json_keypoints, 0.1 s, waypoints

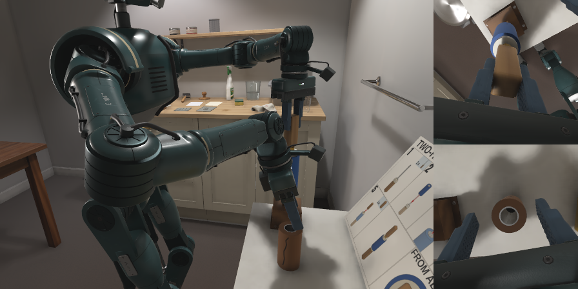R 470 -246 942, 33 -1 -94, -4 -100 -1, 72. L 483 -71 1098, 0 0 -100, -79 -62 0, 27. Base. Camera 365 -767 1291, -11 94 -34, 99 10 -4
{"right": {"points": [429.9, -245.0, 1055.6, 472.0, -200.0, 942.8, 468.1, -291.8, 942.2]}, "left": {"points": [482.8, -70.6, 1217.9, 464.3, -85.2, 1097.9, 501.4, -56.0, 1097.9]}, "base": [0.0, 0.0, 0.000]}

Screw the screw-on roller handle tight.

{"right": {"points": [430.2, -244.8, 1055.0, 472.0, -199.4, 942.3, 468.9, -291.2, 941.6]}, "left": {"points": [483.7, -70.7, 1217.9, 467.3, -82.5, 1098.0, 498.4, -58.7, 1097.8]}, "base": [0.2, -0.2, 0.000]}
